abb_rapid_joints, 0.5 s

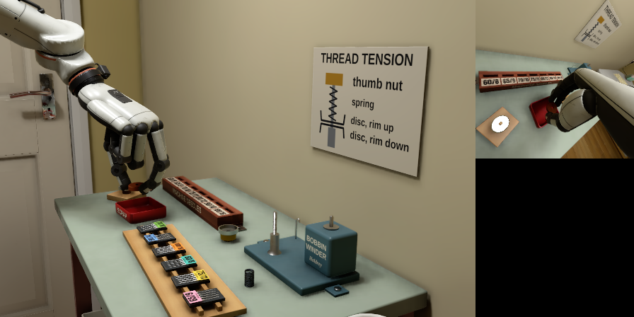R joints -15 -9 128 -56 51 66, 530 34 69, 1 0 -100, 80 -59 0, 25, tips 22 43 176, 33 90 178, 9 89 178, -15 61 79, -31 60 72. Torso joints 392. Camera 435 -875 315, 31 93 -22, 95 -31 0
MoveAbsJ [-15.2,-8.8,128.3,-56.4,51.0,65.8], vmax, fine, tool0;
g_MoveTo 25.5;
Set_thumb [21.6,42.5,176.1];
Set_index [33.3,89.5,177.5];
Set_middle [9.3,89.1,177.9];
Set_ring [-14.5,60.8,79.4];
Set_little [-31.2,59.8,71.9];
Set_torso [391.5];

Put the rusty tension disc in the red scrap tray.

MoveAbsJ [-15.5,-6.3,130.7,-59.2,47.3,72.4], vmax, fine, tool0;
g_MoveTo 11.1;
Set_thumb [22.4,54.8,173.1];
Set_index [32.4,83.8,175.8];
Set_middle [9.0,83.1,175.7];
Set_ring [-14.8,61.0,79.4];
Set_little [-30.4,58.9,72.2];
